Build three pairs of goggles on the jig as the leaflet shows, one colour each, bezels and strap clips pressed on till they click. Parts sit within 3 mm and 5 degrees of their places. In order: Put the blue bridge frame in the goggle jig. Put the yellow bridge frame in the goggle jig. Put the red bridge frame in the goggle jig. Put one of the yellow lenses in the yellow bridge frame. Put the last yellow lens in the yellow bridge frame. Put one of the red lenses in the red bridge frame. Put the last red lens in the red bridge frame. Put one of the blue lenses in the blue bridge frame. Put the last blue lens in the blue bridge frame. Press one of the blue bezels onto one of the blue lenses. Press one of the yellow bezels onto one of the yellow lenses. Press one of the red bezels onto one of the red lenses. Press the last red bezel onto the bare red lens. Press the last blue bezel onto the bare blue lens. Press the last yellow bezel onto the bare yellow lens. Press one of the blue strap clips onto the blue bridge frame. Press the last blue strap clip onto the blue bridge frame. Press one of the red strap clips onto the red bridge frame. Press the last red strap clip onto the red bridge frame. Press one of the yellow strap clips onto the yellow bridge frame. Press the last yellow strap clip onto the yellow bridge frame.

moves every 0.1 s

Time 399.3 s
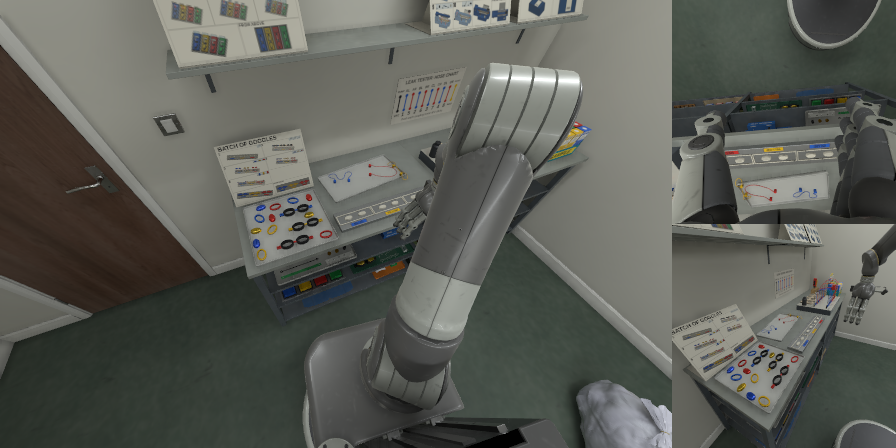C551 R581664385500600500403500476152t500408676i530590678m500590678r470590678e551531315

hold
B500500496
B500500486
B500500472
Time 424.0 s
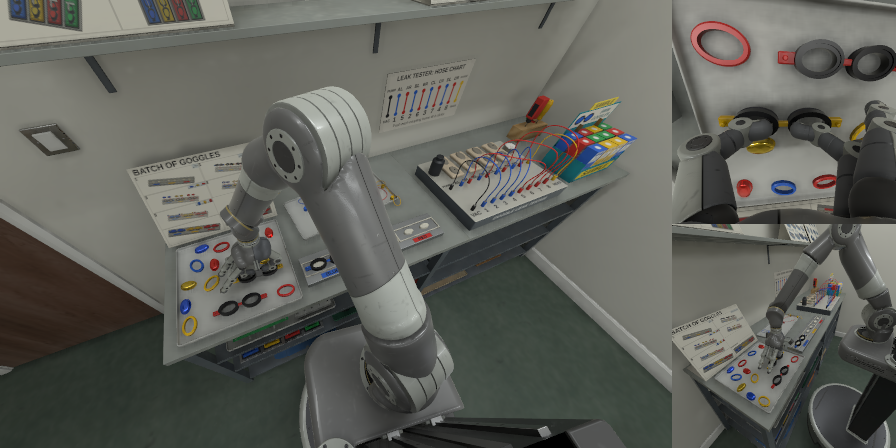C551 R437679345489599495409488461021t500473659i530608670m500518660r470608670e498536314

R500486500i500493504r500493504
R499489500i500492504r500492504
hold
R500499500i500494503r500494503
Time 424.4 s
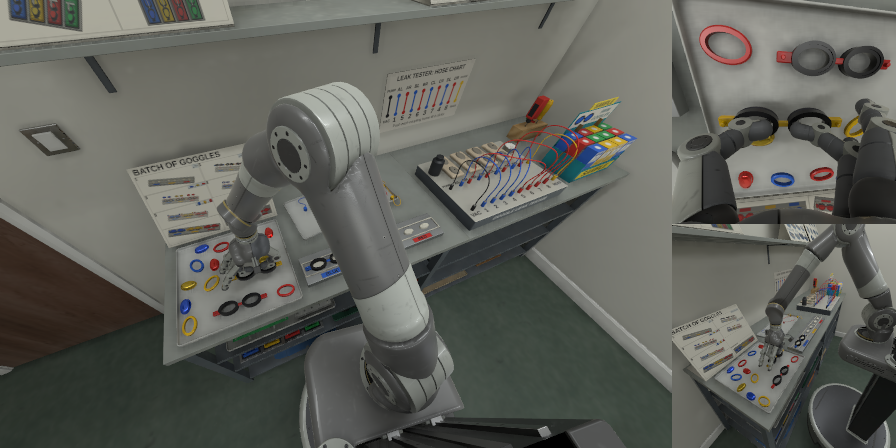C551 R437676345489599495409488461021t500473659i530600674m500518660r470600674e500534312

Ri500494503r500494503
hold
R505496501
R513489503
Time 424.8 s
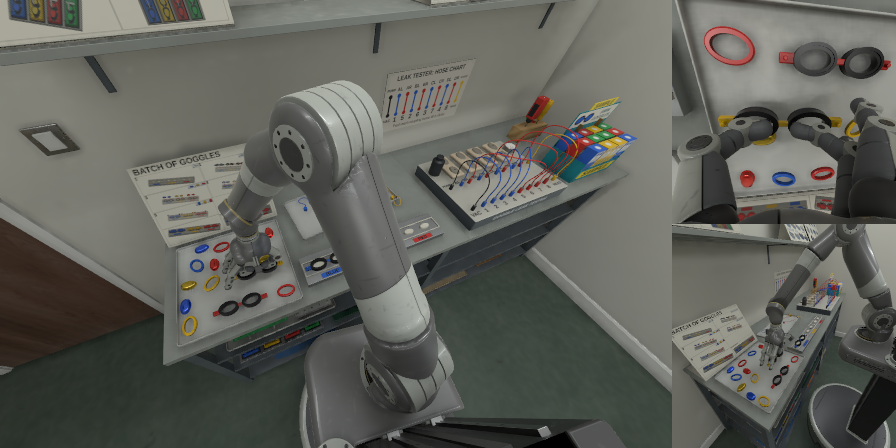C551 R438675346489599495409488461021t500473659i530595676m500518660r470595676e501534311

R526487507
R539491511
R546496514
R548498514
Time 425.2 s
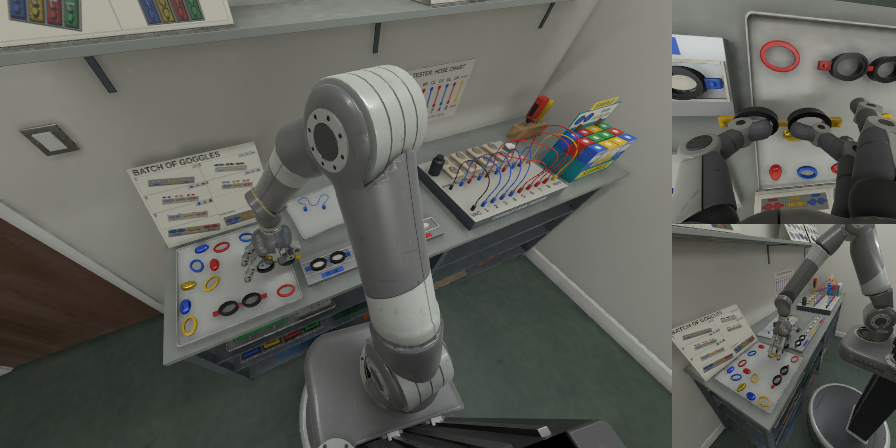C551 R456671351489599495409488461021t500473659i530595676m500518660r470595676e510529309

R548498513
R548499513
R548500514
R548500514
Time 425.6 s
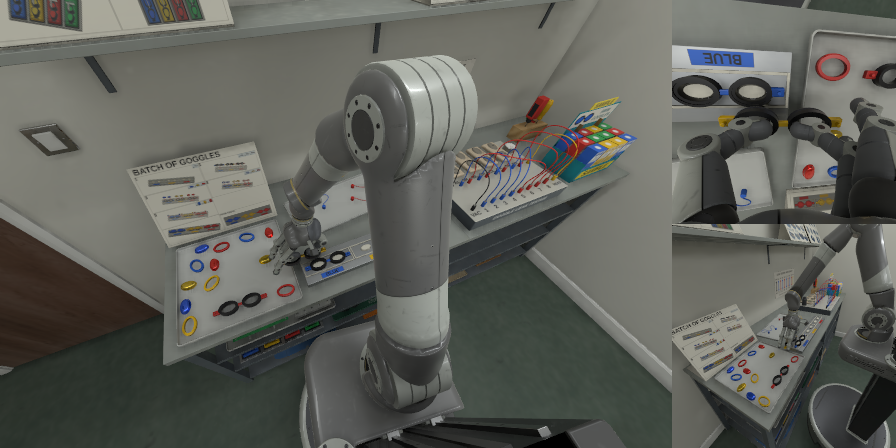C551 R477671357489599495409488461021t500473659i530595676m500518660r470595676e520527308

R548500513
R548500513
R549500514
R549500514
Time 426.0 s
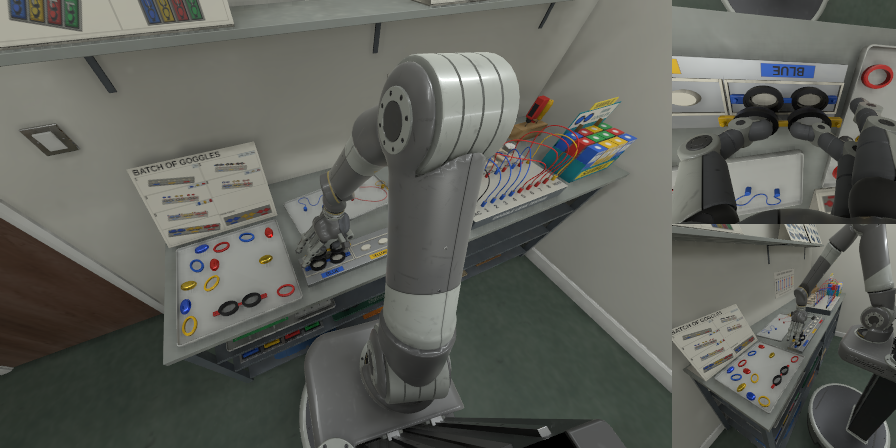C551 R499671363489599495409488461021t500473659i530595676m500518660r470595676e529526308

R548500514
R548500514
R548501514
R548502514e512503507
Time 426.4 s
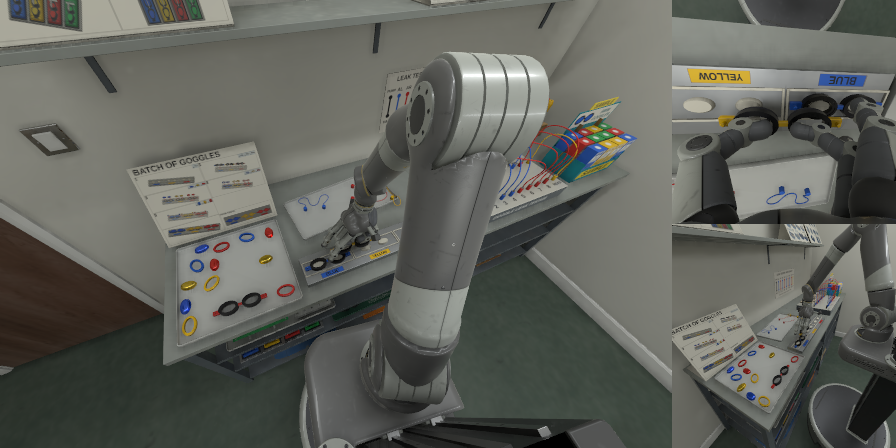C551 R521671370489599495409488461021t500473659i530595676m500518660r470595676e536526310

R546503513
R541504512
R533507509
R520509506
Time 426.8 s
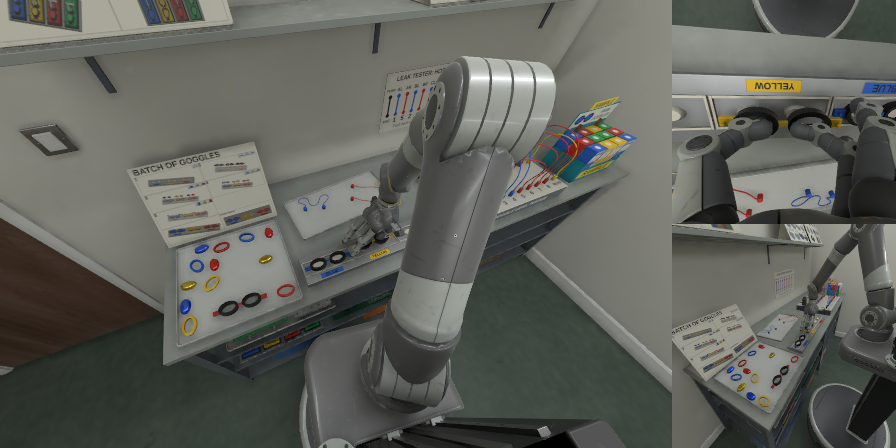C551 R537674374489599495409488461021t500473659i530595676m500518660r470595676e542529314

R510508503
hold
hold
hold
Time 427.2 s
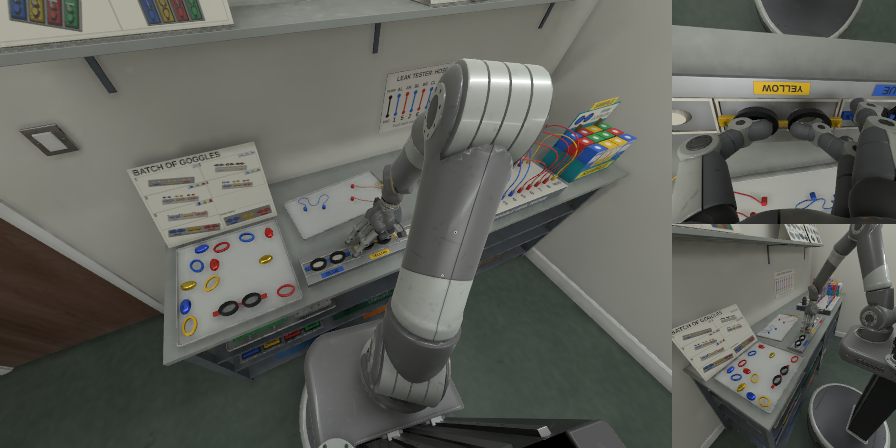C551 R539675375489599495409488461021t500473659i530595676m500518660r470595676e543530316

Rt500506497m500493497
hold
R500503500500499500500
R500506500
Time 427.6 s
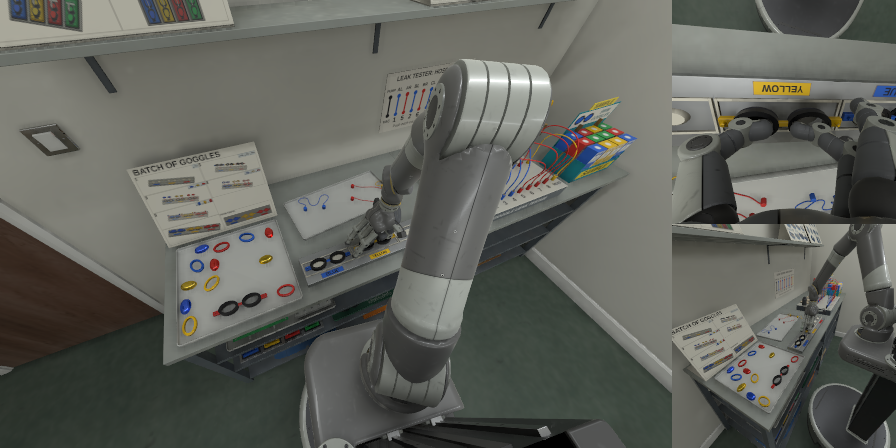C551 R539676375489599495409488460021t500474658i530595676m500518660r470595676e543530316

R500507500
R500506500
R500505500
R500505500
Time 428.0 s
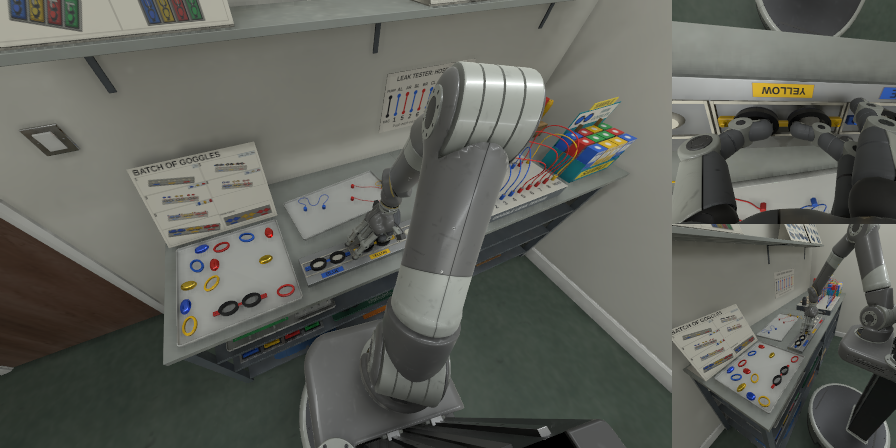C551 R539679375489599495409488460021t500474658i530595676m500518660r470595676e544531318

R500504500
R500502500
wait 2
Rt500503499m500496498
R500500500t500499500m500499500
Rt500498500m500502500
Rt500497500m500503500
Rt500496500m500505500
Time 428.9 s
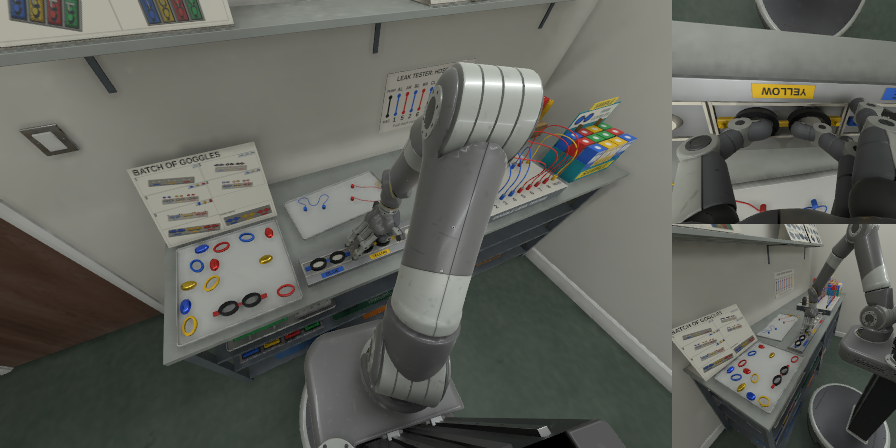C551 R539679375489599495409488460024t500472658i530595676m500520661r470595676e544532319

R499497499t500496500i500514492m500508500r500514492
R496488498t500498500i500519489r500519489
R490480495i500520488r500520488
R476482487t500501500i500517488r500517488
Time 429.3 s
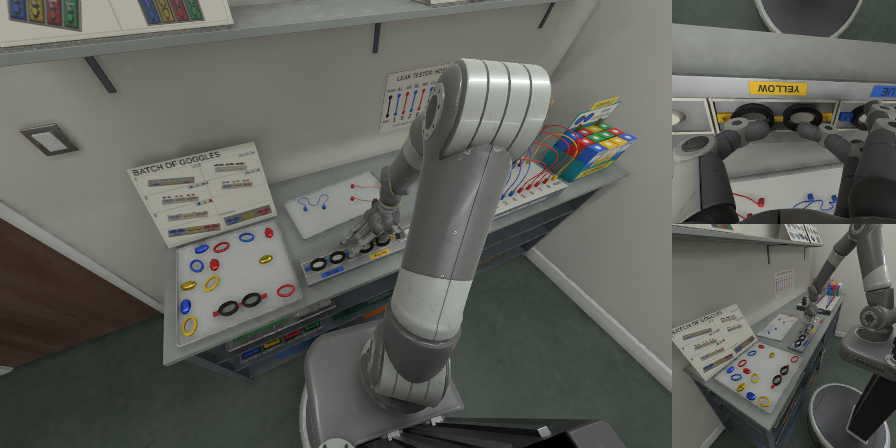C551 R537674374489599495409488460034t500469658i530612667m500527661r470612667e542529315

R462489481i500512491r500512491
R456494479m500500499
R455496479i500504497r500504497
R456498478
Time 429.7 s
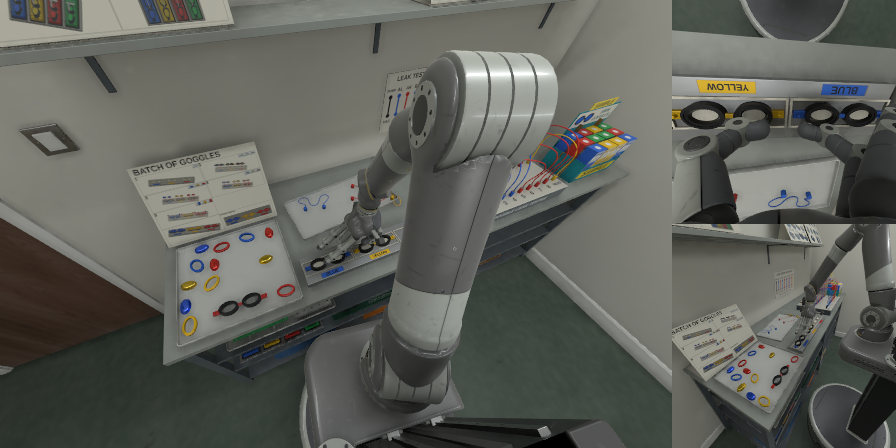C551 R518671365490599495409489460033t500470658i530624658m500527660r470624658e535525307

R455500477
R455500478500501501500i500501499r500501499
R455500479i500502498r500502498
R456500478
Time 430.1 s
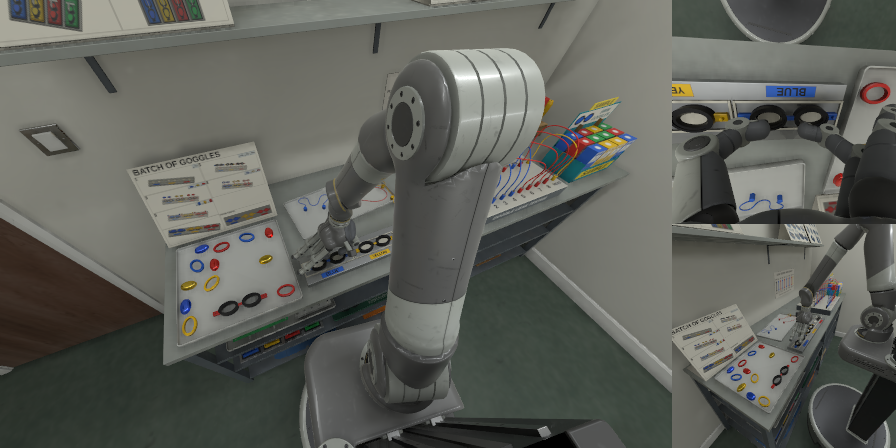C551 R498671355489599496408489461033t500470658i530623659m500527660r470623659e529524303

R456499478
R455499478
R455500478
R456501478
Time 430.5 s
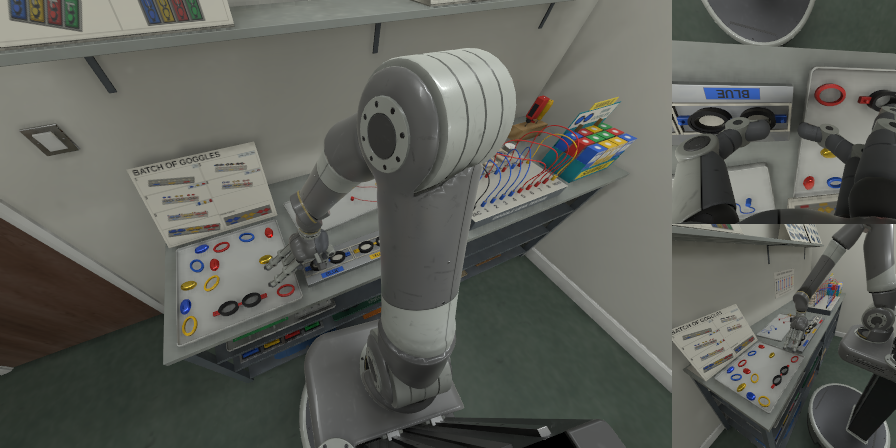C551 R478671345490599496408489461033t500470658i530623659m500527660r470623659e523524301

R456500478
R455499479
R455500478500501501500
R455501478
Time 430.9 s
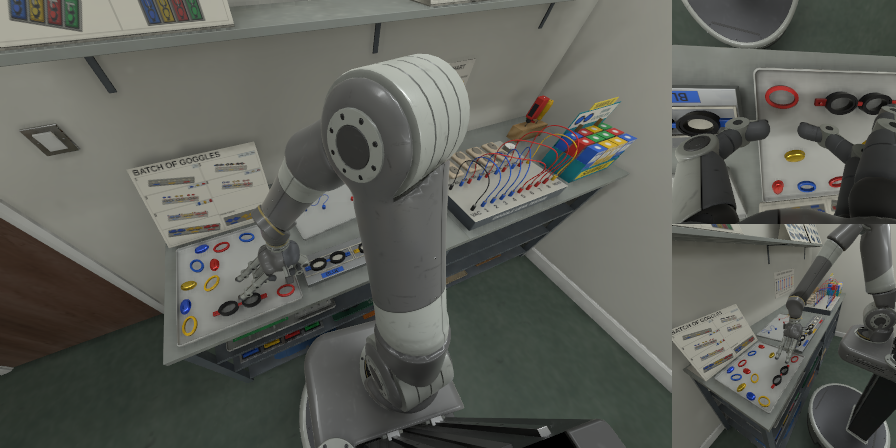C551 R458671335489599496408489462033t500470658i530623659m500527660r470623659e515525300

R455500478
R456501478e475506499
R457503479e474508499
R460506480
